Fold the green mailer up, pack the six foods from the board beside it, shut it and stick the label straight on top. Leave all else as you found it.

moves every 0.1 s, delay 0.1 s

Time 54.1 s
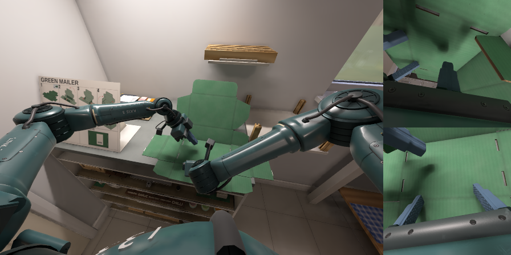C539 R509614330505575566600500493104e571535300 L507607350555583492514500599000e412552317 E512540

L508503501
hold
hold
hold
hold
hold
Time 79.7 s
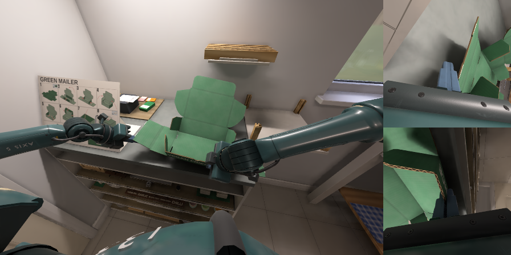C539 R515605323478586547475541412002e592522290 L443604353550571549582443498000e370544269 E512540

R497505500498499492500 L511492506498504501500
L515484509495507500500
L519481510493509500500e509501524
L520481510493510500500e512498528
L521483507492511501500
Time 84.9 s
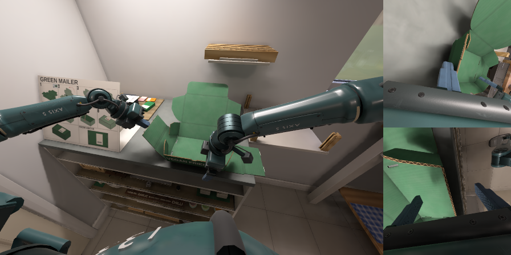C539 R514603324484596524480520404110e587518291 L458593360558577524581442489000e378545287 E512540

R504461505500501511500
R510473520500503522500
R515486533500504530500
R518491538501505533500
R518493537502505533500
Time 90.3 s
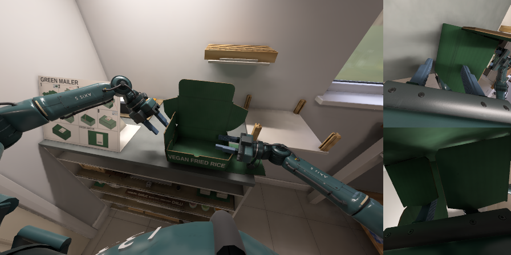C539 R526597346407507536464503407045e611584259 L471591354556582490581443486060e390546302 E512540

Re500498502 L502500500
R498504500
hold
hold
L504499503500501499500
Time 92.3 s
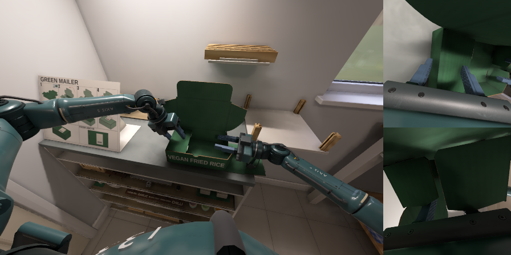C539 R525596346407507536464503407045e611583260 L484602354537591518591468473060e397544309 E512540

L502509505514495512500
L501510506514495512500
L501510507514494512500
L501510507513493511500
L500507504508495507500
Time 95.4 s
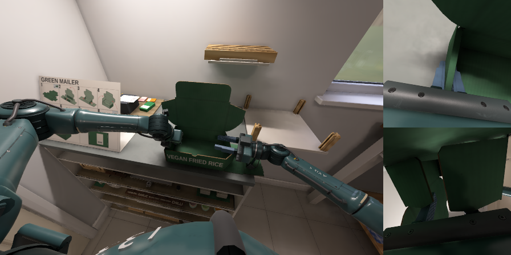C539 R525597346407507536464502407046e611584261 L479613360510586550598500480009e403547313 E512540

hold
hold
L499517500499500500513
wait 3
L499514501
hold
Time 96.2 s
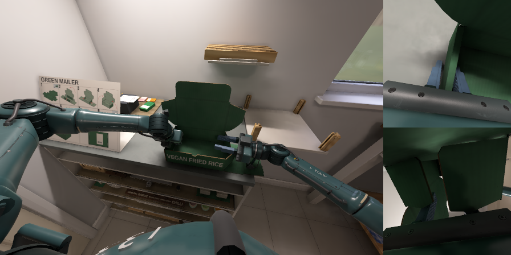C539 R525597346407507536464502407046e611584261 L479614359510587548598499480022e403547313 E512540

hold
R515496498498497494514 L499510502502500501486
R531491494495493488500 L499507502
R544494491494490484500 L499506502
R546507489493489484500
R535526492495492488500
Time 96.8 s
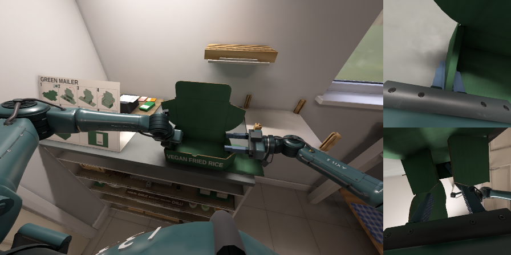C539 R536594343406523527473502404060e618573260 L479614359509588547598500480009e403547313 E512540

R518539496497495494500 L500506502502500499497
R495531501
R479513505
R470503507
R468501507
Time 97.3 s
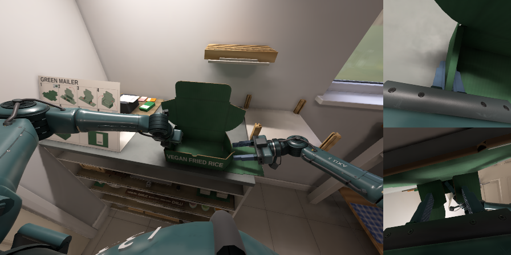C539 R541607342408534518481500402060e616573262 L479614359510588547598500480009e403547313 E512540

R469501507
R470501506e490498514
R473500506e490499513
R476500506
R486501504
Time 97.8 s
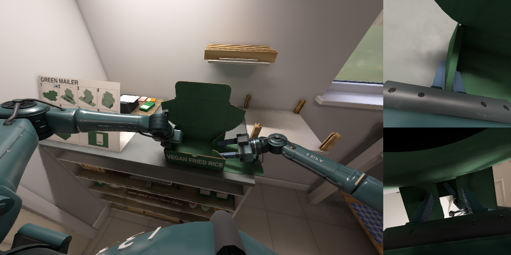C539 R526607345408534518481500402060e610574269 L479614359510588547598500480009e403547313 E512540

R495501502
hold
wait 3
R500502501
hold
hold
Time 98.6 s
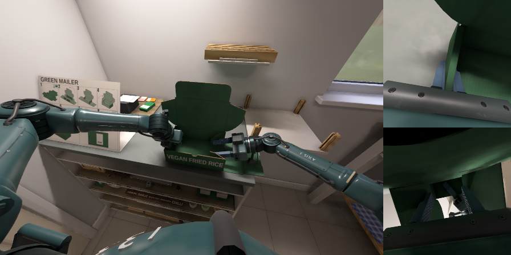C539 R522607346408534518481500402059e608575271 L479614359510588547598500480009e403547313 E512540

hold
hold
R500501501500500499540
R500501501500500499540
R500501501500500500540
R500501501500500500534
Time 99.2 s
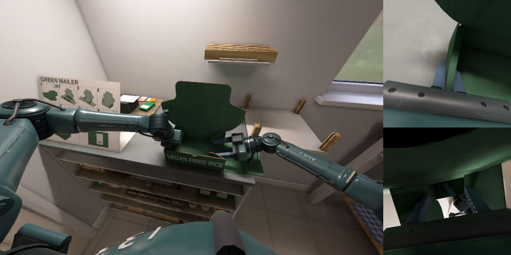C539 R522607346408534518481500402074e608575271 L479614359510588547598500480009e403547313 E512540

hold
R500500501
hold
hold
hold
hold
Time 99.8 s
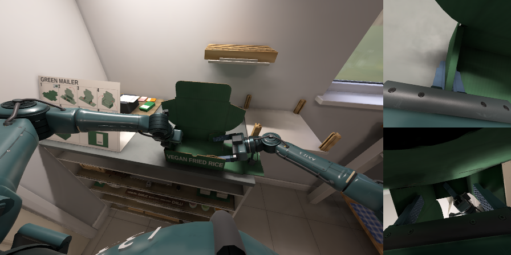C539 R522607346408534518481500402104e608575271 L479614359510588547598500480009e403547313 E512540

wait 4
R509498499500501500490 L500505502
R520495496500500500490 L500503502
R534490491503498497490
R543485489507496493466
R545482489514491488500
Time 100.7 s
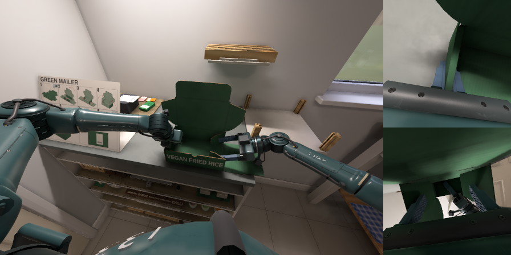C539 R530605343408536518481502402089e613573267 L479614358510588547598500480009e403547313 E512540

R542483491518487483500
R538483493520485481500
R536485493521484480500 L500502503502501500500
R538490492520484480500e512478489
R540495490519483481500e511482487
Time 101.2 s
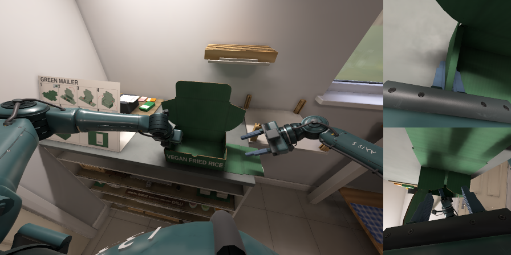C539 R552595338419557514509536407060e622561260 L479614359510588547598500479009e403547313 E512540

R545505486518481482500e510488485
R549516483517480482500e510493481
R551523482516479483500e509496480
R548524482514480484500e508497480
R530515489508488490500
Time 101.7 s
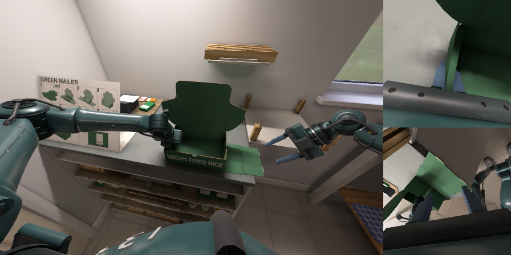C539 R577599330438577512553553434060e628555250 L479614359510588547598500479009e403547313 E512540

R510505496
R500501500500499499500
hold
R499501501 L500502502502500499500
R498504504 L499502502501500494500
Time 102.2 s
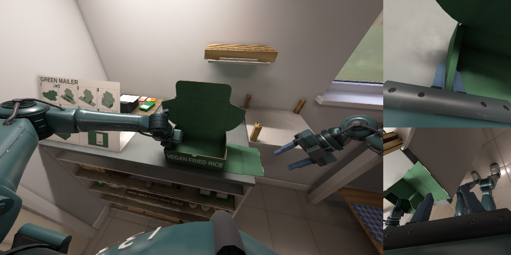C539 R585603327444582512565552445060e629554247 L479614359510588547598500479009e403547313 E512540

R496507506 L499501502500500488500
R494509505 L499501502499500485500
R491509504501499500500 L499501502499500485500
R485508505503496500500 L499501501500500490500
R480505507505493499500 L500501501
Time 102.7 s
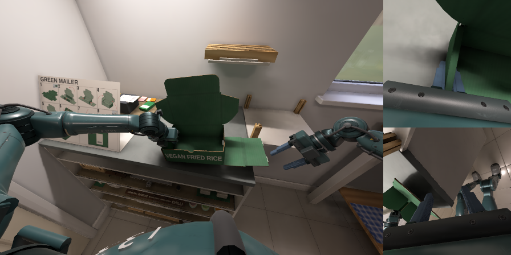C539 R582607329444582512565552445060e628556249 L478614359526586544596481480009e396548307 E512540

R478502508506492499500
R479499508505493499500 L501501501502501500500
R485498506503495499500 L501502501503501505500
R491499504502496499500 L502503501504500511500e513496511
R494501502502498500500 L502503501505500515500
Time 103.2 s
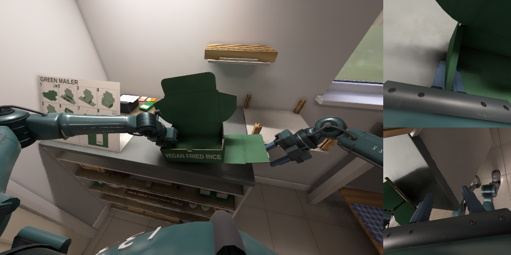C539 R572608333444582511572555458060e626558255 L478614359526586544596481480009e396548307 E512540

R494499502502498500500 L502503501505500514500
R488488505503496500500 L501503501504500508500
R481476508504494499500 L500503501503500503500
R476472509505492499500
R475475509506491499500
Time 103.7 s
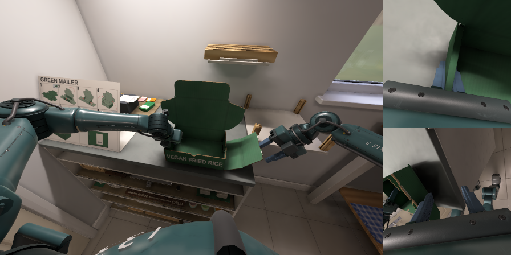C539 R566603335444582512575556466060e624557258 L479614359510587547598500479009e403546313 E512540

R473479510506491499500
R472482510506492499500
R470485509e489492519
R469488507501499500500
R471492507
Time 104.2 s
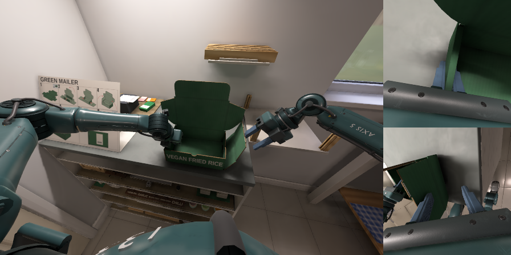C539 R552592340444582512580557483059e619554268 L479614359510587547598500479009e403546313 E512540

R474495506
R478497505500500501500
R480498505501500502500
R481503505501500502500
R481508504500500503500 L501503501
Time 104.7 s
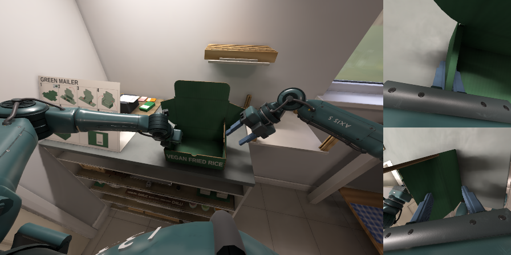C539 R539589342443581512579558483059e613554275 L479614359510587547598500479009e403546313 E512540

R482511503500500503500
R484513503
R487515503500500501500
R490517502501500500500
R494514502504500494500
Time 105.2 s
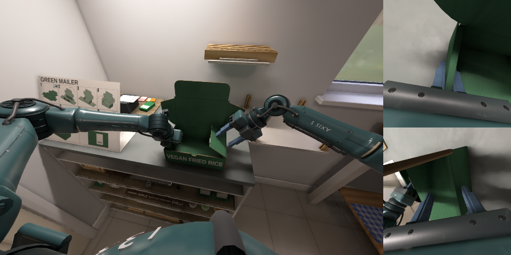C539 R530594344440579513577561483059e609557279 L479614359510587547598500479009e403546313 E512540

R497510502507500487500
R497509502508500484500
R498508503508501484500
R498508504508502484500
R499509504509503483500
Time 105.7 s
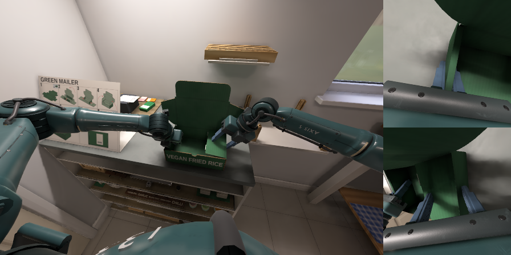C539 R528599345458588523588545489060e606554282 L479614359509588547598500480009e403546313 E512540

R499509505509504483500
R499509505508505484500
R500509506508505484500
R500511507509505484500
R501511507509506484500
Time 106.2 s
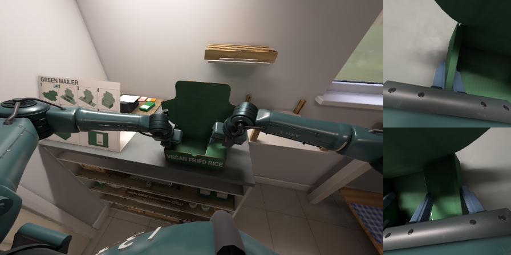C539 R528603347489592539597518486060e599549288 L479614359509588547598500480009e403546313 E512540

R501510507508506485500
R501507505505504491500
R501504503502502497500
hold
R500502501
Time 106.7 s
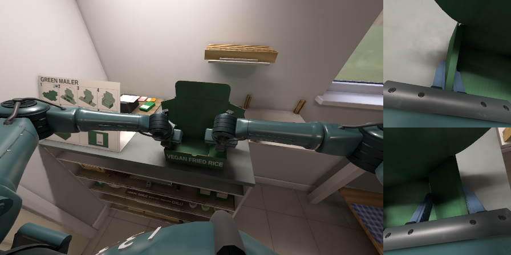C539 R528606350510587549598500480060e591548293 L479614359509588547598500480009e403546313 E512540

R501502500500500500490
R504505499499500500490
R509507498499500500490
R512507498
R512504498
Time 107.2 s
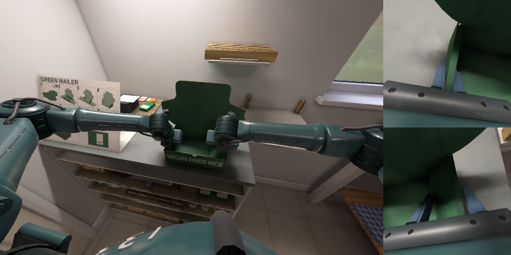C539 R530608349510587549598500479060e592549292 L479614359510588547598500479009e403546313 E512540

R509502499
R508501499500500500460
R506500500500500500460
R504499500500500500460
R503498500500500499467
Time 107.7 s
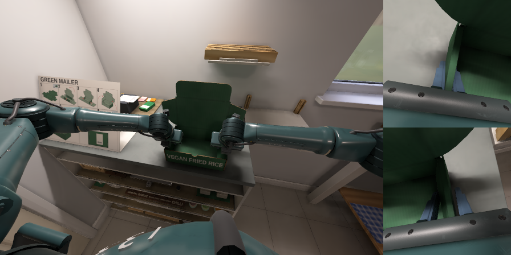C539 R534609348509587549598501480029e596549290 L479614359511587548598500479009e403546313 E512540

R504498501500501499500
hold
R500501500
hold
hold
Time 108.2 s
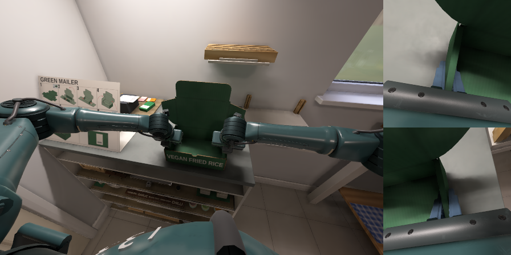C539 R535608348510587549598500479009e596549290 L479614359510587547598500479009e403546313 E512540

R498506500500499500497
R498512500
R498518500
R499523500500500500505
R499527499
R499528499498500501505
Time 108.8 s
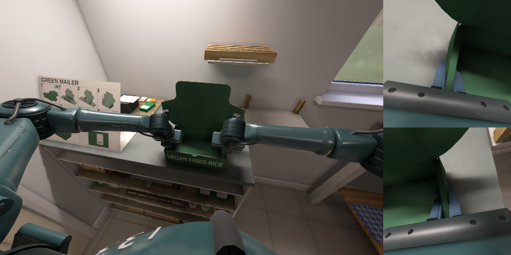C539 R535609349510586550598500480010e596550291 L479614359510588547598500480009e404547314 E512540

R499525499
R499519500498501500500
R499517500
hold
R499517500499500500513
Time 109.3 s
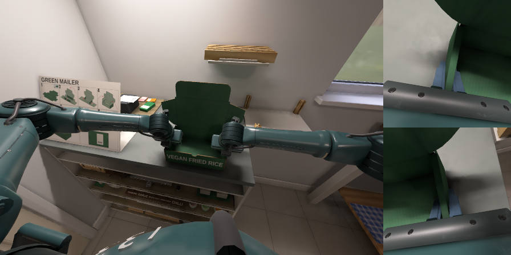C539 R535612349510586549598500480009e596551291 L479614359509588547598500480009e403547314 E512540

hold
hold
hold
hold
hold
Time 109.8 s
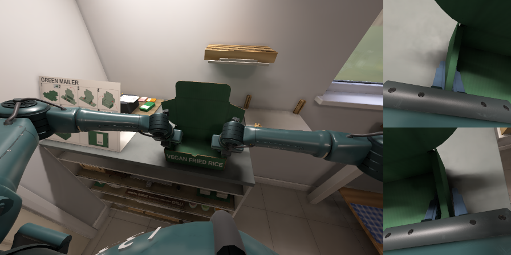C539 R534613349509588547598501480022e596551290 L479614359509588547598500480009e403546313 E512540

R500504499
R500493495
R500474490502501500500
R502455487502502504500
R509449484500503510500
R518451483497501515500 L500502502
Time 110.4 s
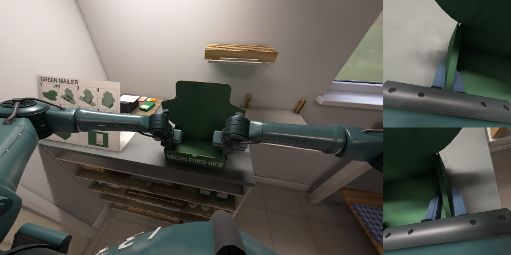C539 R535603344508588548598503479022e599546288 L479614359510588547598500479009e403546313 E512540

R527456481493494516500 L498499502
R531462479491484515500 L499495502
R531470480490476512500 L504494508
R531476480490472509500 L508497515
R531479481490469508500 L513500525
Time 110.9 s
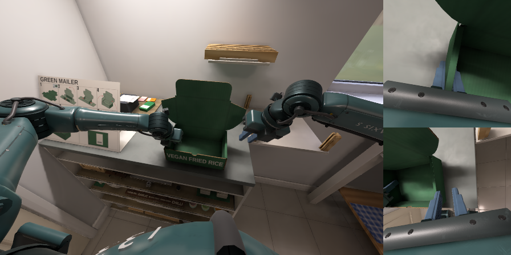C539 R548581333477591534597526496022e620540269 L479612360510587549598500479009e404546313 E512540

R528482483490471508500 L516500532500501499500
R518488489494481505500 L520499540
L522500544500501500500
L521500542
R500500500 L518500537
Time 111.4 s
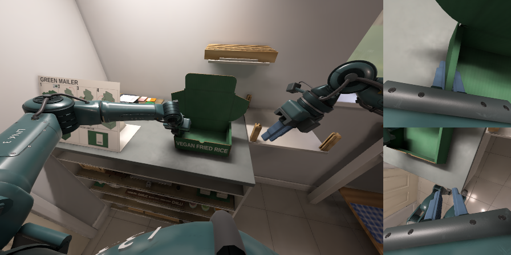C539 R559573326459591511589536528022e624541261 L489613378510587548598501478009e417547319 E512540

L514502528501501499500
L510504519
L505504510
hold
hold
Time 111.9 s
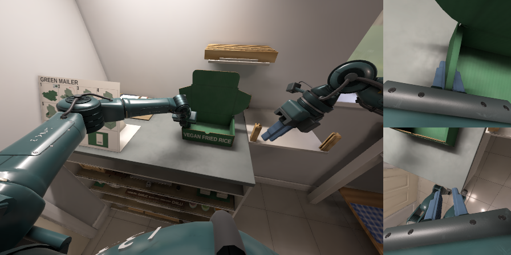C539 R559573326459591511589536528022e624541261 L495614391511587548597500477009e429549323 E512540

hold
hold
hold
R501501500
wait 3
L500502500501500500517
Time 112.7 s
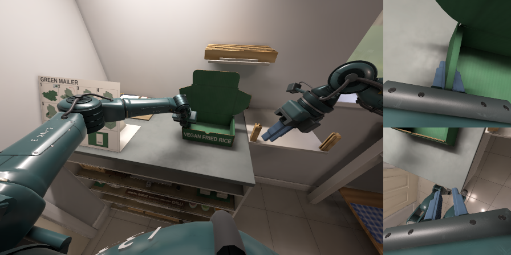C539 R559574326459591511589536528022e625541261 L495614392512587548597500477009e429549323 E512540

hold
hold
hold
L499498499
L498488496
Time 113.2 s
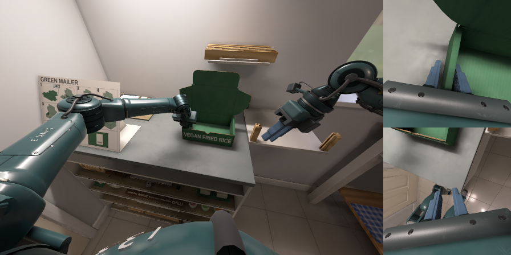C539 R559574326459591511589536528022e625541261 L495614392512587548597500477026e429549323 E512540

L496473492499499500500
L494458487498499500500
L487453481495498501500
L478456475491497502500
L467465470490495502500
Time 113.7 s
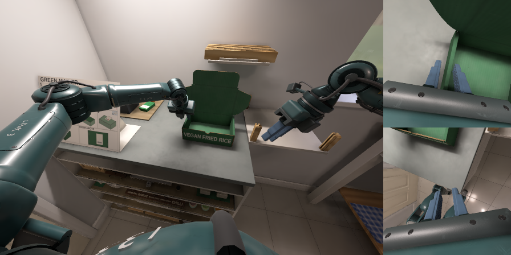C539 R559574326459591511589536528022e624541261 L491595385510589544598500479026e422541321 E512540

L458476466490492501500
L452486464491489501500e460488480
L450490464491489501500
L449490464491489500500
L450490464491489500500
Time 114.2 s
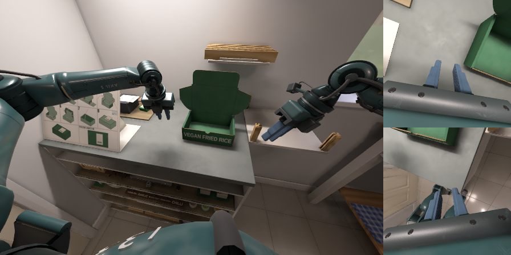C539 R559574326459591511589536528022e625541261 L467584367502595530600499495026e404533312 E512540

L450491463491489501500
L450490463491488501500
L461493471493491500500
L481497486
hold
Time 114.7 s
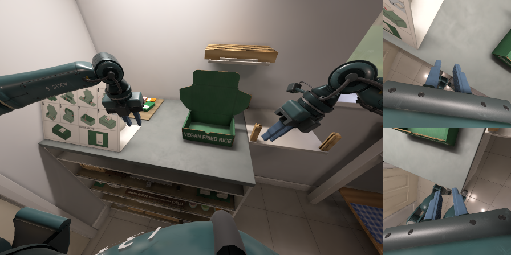C539 R559573326459591511589536528022e625541261 L444580350498598518599499513026e385533297 E512540

hold
hold
R500498500 L499498499
R500492500e500490500 L500493500e500490500
R500484500e500482500 L500485500e501481500
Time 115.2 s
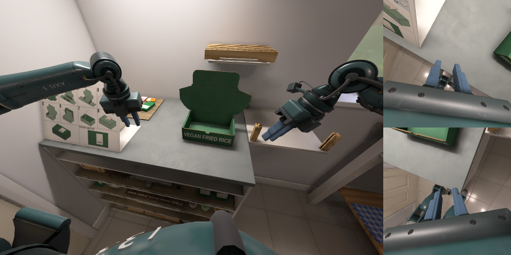C539 R559573326459591511589536528022e625541261 L444579350498599517599500513026e384534296 E512540

R500478500e500479501 L500478500e501479501
R500475500499500500500e499479501 L500474500e501479501
R500475500e500477501 L500475500e501477501
R500478500e500477500 L500478500e500477500
R500478500e500477499 L500478500e500478500
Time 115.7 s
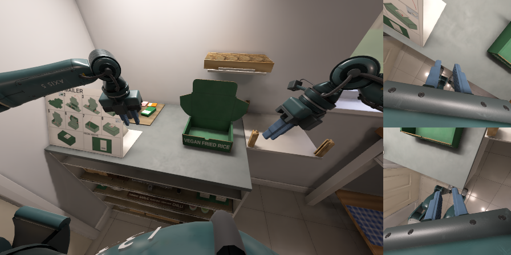C539 R559572326459591510589537528022e624541261 L444578350498599517599500513026e385534296 E512540

R500480500e500480499 L500480500e500480500
R500482500e500482499 L500482500e500481501
R501483500e501481499 L500483500e500480501
R500486500e501481499 L500486500e500481500
R500493500 L500493500
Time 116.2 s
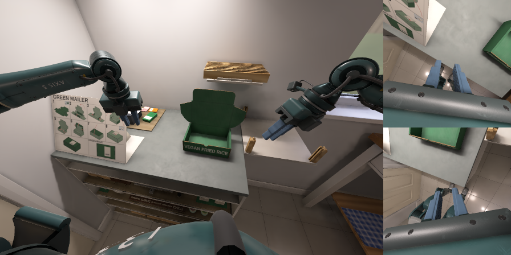C539 R559573326459591510589537528022e624541261 L444579350498599517599500513026e385534296 E512540

hold
hold
hold
hold
hold
B500502497
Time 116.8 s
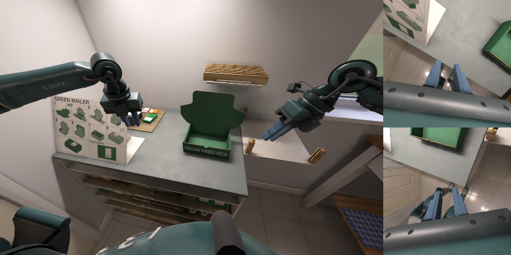C539 R559573326459591510589537528022e624540261 L444580350498599517599500513026e385533296 E512540

B499506492
B498512485
B498517479
B498521473
B498524467
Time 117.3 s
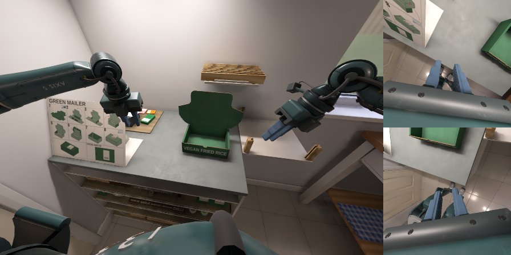C539 R559573326459591510589537528022e624540261 L444579350498599517599500513026e384533296 E512540

L500500500 B497528462
B497531459
B497534456
B497536453
B497537450
